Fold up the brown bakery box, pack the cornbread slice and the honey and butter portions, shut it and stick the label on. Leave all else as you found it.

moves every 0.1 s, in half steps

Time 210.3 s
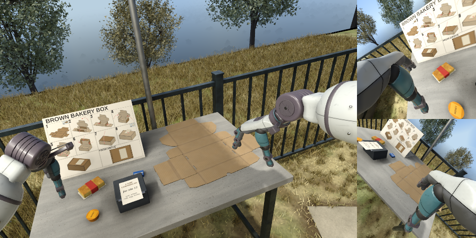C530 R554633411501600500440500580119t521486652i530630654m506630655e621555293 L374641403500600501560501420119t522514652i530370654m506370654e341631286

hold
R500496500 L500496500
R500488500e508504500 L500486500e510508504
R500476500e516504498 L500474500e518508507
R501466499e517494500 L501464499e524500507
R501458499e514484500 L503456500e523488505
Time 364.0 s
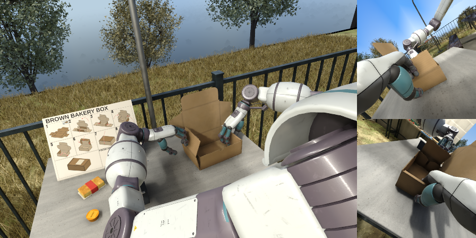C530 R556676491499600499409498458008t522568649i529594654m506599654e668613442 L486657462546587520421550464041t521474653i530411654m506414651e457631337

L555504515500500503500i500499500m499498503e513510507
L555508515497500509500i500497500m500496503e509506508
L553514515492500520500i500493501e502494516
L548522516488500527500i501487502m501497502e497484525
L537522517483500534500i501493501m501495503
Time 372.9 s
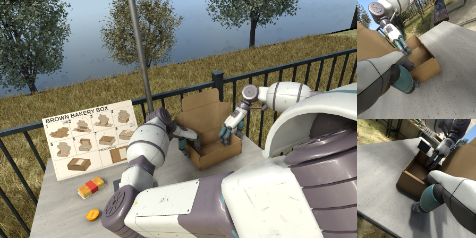C530 R556675491499600500409499458043t520541655i529602654m505605655e668613442 L497671465500600501409501459004t523447651i531423654m506423655e456623347

R493496499t502483498i501489500m500482499
R489480497m501481498
R489444497t501493499i500497500m501490498
R493412499
R494396497500502500500m500496499e512458517
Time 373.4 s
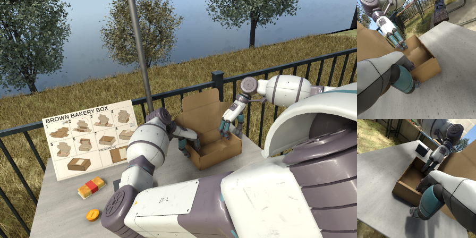C530 R554662490500600500409500458044t522525653i530591654m506586654e668610444 L497671465501600501409501459004t523447651i531422654m506423655e456623347

R490400490499506501500m500498499e516460515
R480424475500518506500m499500500
R471454458500530508500m500505501
R467478448499536510500m500506501
R467492445499536510500m500505501
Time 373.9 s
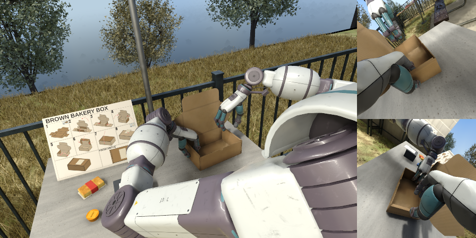C530 R548647480495600501402495479045t522525653i530591655m506589654e675605444 L497671465501600501409501459004t523447651i531423654m506423655e456623347

R467500445500536511500
R467502445500536511500
R467504445500536511500
R465504444500536511500
R464502442500536511500
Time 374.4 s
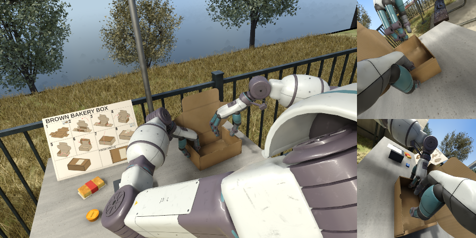C530 R539647466487599505401487511046t522525653i530591655m506591655e681611439 L497671465501600501409501459004t523447651i531423654m506423655e456623347

R460504444500536511500
R453510443502536510500
R443518441502536510500
R430524440502536510500
R420530442502536510500
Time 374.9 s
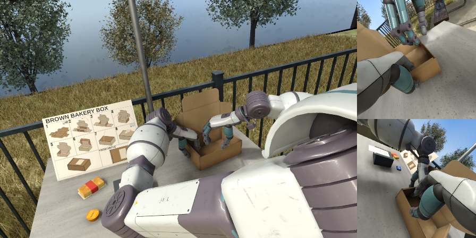C530 R525650451480598510411478541046t522525653i530591655m506591655e673626433 L497671465500600501409501459004t523447651i531423654m506423655e456623347

R414534442503534508500
R419534446503532508500e406580453
R446524464503522506500e437548467
Re473520485
hold
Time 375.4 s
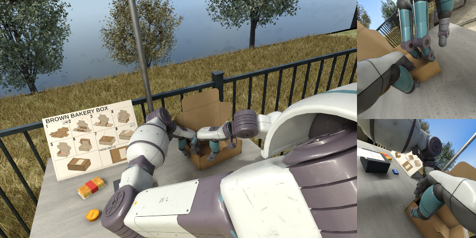C530 R512655442478596516422473556046t522525653i530591655m506591655e656641424 L497671465501600501409501459004t523447651i531422654m506423655e456623347

hold
hold
hold
R499502501
R500502500
hold
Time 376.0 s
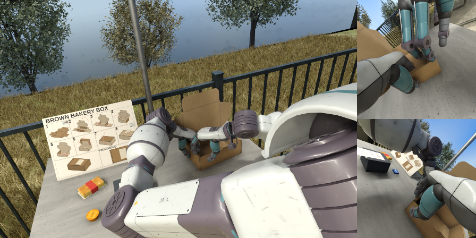C530 R512655442478596516422473556046t522525653i530591655m506591655e656641424 L497671465501600501409501459004t523447651i531423654m506423655e456623347

hold
hold
R497508503500498500500
R497514503
R497520503
R499524501
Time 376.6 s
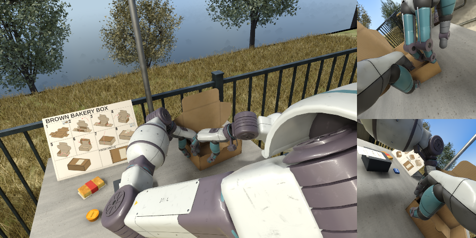C530 R512657442478596516421473555046t522525653i530591655m506591655e656642423 L497671465501600501409501459004t523447651i531423654m506423655e456623347

R499526501
R500528503
R500536503
R500542503m500500501
Rm500500502
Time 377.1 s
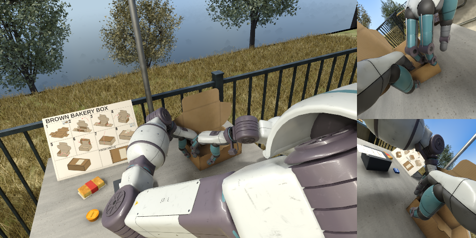C530 R512659442476595518422469554046t522525653i530591655m506592652e657643421 L497671465500600501409501459004t523447651i531422654m505423655e456623347

R500538503m500500503
Rm500499504
Rm500499505
hold
R499542504m500499506
R499548504
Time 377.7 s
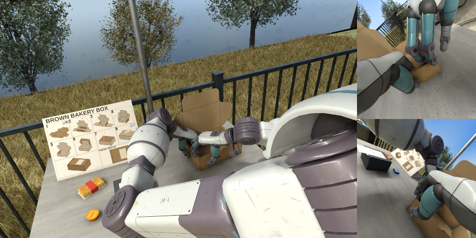C530 R512659442474595520422468554046t522525653i530591655m506592652e658644420 L497671465500600501409501459004t522447651i531422654m505423655e456623347

hold
Rm501499506
hold
hold
Rm500499505
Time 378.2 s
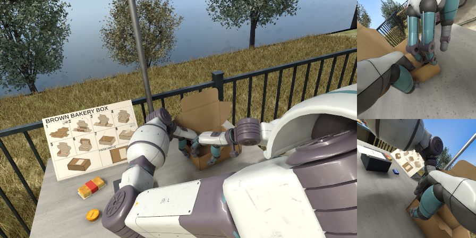C530 R512659442473594520423466554046t522525653i530591655m507592654e658645420 L497671464500600501409500458004t522447651i531422654m505423655e456623347

hold
Lt503488496
Lt502496499i500498501m500503498
Rm499498504 Lt500519505i500480504m500488502
Lt499543506i500459503m500467503
Lt498554502i499455498m500458502
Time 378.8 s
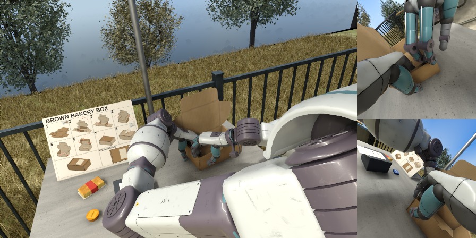C530 R511659442473594520423466553047t522525653i530591655m506592655e658645420 L497673464500600500409500459037t522464656i531402659m505411657e456624347

Lt499549496i499469495m501460498
Rm499498504 Lt500530495i499486496m501477497
Lm500488498
Lm500496499
hold
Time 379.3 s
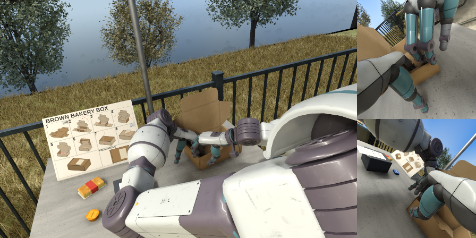C530 R511659442473594520422466553046t522525653i530591655m506592655e658645420 L497672464500600500409500459119t521514652i530373655m506370655e456624347

R501546507t500498500i500503500m499500503 Lt500494501i500501500m500501499
R501526504t500494500i500506500m499505503 Lt500491501i500504500m500505500
R503502500t500491500i500509500m499510503e489484520 L497498506t500489501i500507500m500508500
R503478497490500490500t500489501i500510500m499515503 L497460506t500489500i500506499m500510500
R507458501t500489500i500511500m500518501 L497418503t500489500m500511500
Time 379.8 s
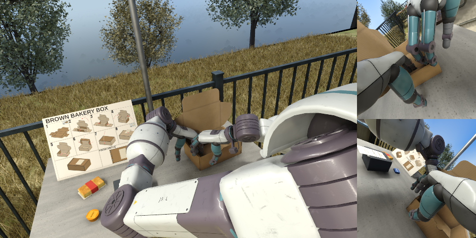C530 R512656441477596517421471555067t522515653i530601655m505604658e657643422 L496667465500600500409500458098t522500653i530384655m506380654e456623348

R536446518496494501500t500488500i500511500m501512498 L500392500t500489500i500505499m500511500
R568454539497488506500t500488500i500511500m501509497 L501394490t500494500i500507499m500511500
R590460557497486509500t500488500i500511500m501508497e615438520 L494410463497490500500t500496500i500509500m500505500e466466472
R590460563496486510500t500489500i500511500m500509499 L482426435497480500500i500504500m500505500
R587462563496486510500t500489500i500509500m500510499 L469442414499472499500t499500500m500501500
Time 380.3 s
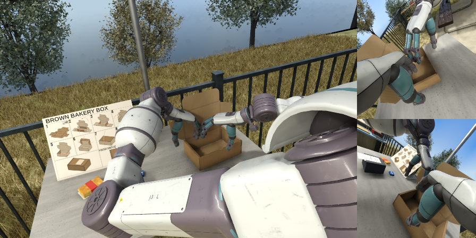C530 R530644453470594513418467547102t521497653i530619655m506619655e676630428 L494643456499600500413499451079t522491653i529392655m506392654e448614343

R586462558496486510500t500489499i500511499m500512500 L458450414499468499500t500496500i501502500m500502500
R587460560496486510500t500491499i500509499m500510500 L443468433499464499500t500499500i500501500m500501500
R588460561496486510500m500506500 L429492456499462499500t500497500i500501500
R588462564496486510500 L419512474499460499500t500501500i500501500m500501500
R586464564496486510500 L414518483499460499500m500501500
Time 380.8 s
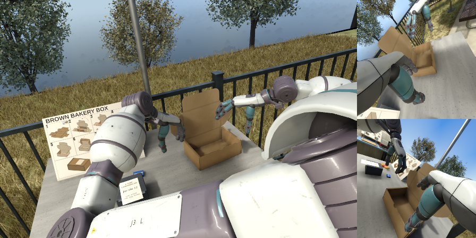C530 R549634466462592507416462538119t521487652i530630654m506630655e702611428 L480637443500600500431500427076t521489653i530393655m506393654e438610320

R587464563497486511500 L412522484499460501500
R586462564497486511500 L412522484499460501500
R581460568497486511500 L415520484500460500500
R570458574496484513500 L414520485500458500500e485480446
R545458586495480514500 L412522484500458503500
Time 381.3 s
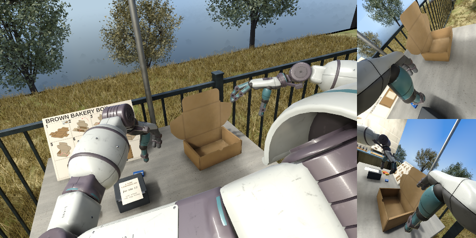C530 R570622484451587499416453527119t521486652i530629654m506630655e716597424 L456642439501600499465500406076t521490653i530394655m506393654e434606306

R517456597496476516500 L412522484500460503500
R493456602496474518500e416542546 L412522487501460501500
R480458603496474518500e397536556 L411522488500460500500
R476460602497474517500e382524564 L414520485499460501500
R473462599497474517500e371512567 L414520483500460503500
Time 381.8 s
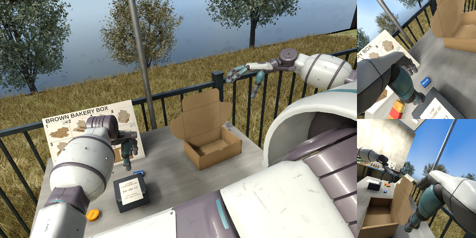C530 R567610509440578484420440509119t521486652i530629654m506630655e696605435 L433647435501600499500499400076t521490653i530394655m506393654e432602297

R463472587496472518500e361504565 L415518484500460503500
R447488566495470520500e352498560 L414520485501460501500
R425516533497470520500e356504544 L411520485501458501500
R411538502497470520500e363510528 L412520484500458503500
R404556481496470518500e366514517 L415520484499460501500
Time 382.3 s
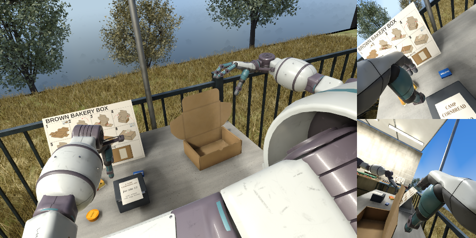C530 R551611518433565464433426493119t521486652i530629654m506630654e660606447 L411652431501600499535499406076t521490653i530394655m506393654e432601293

R404556473496472518500e366508511 L416518485500460503500
R402552469497476514500e377504506 L414518485500460503500
R401546462499482510500e395504498 L414520485500460503500
R402540454499490504500e424512492 L414518485500460503500
R402530452e446518486 L419514488500462503500
